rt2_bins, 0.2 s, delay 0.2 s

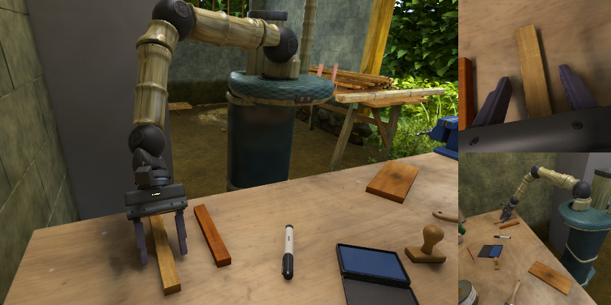R 565 -394 19, 66 11 -74, 18 -98 1, 60. Camera 961 -358 386, -90 19 -39, 20 98 1

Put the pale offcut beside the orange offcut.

0 128 127 128 128 128 128 116
